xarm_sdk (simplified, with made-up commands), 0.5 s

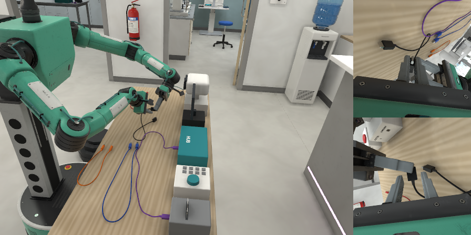R 569 52 918, 41 64 -65, 0 -71 -71, 36. L 597 69 909, -35 -66 -66, 0 -71 71, 10. Base. Camera 775 -1107 1573, -5 85 -52, 100 8 4
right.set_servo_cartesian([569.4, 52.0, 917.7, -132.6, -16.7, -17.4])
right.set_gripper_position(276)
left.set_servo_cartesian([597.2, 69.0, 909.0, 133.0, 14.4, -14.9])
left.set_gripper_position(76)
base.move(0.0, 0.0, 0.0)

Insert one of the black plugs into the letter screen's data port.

right.set_servo_cartesian([574.3, 59.6, 909.8, -132.6, -16.6, -17.4])
left.set_servo_cartesian([597.0, 68.7, 909.3, 133.0, 14.5, -14.9])
left.set_gripper_position(0)
base.move(0.2, 0.0, 0.0)
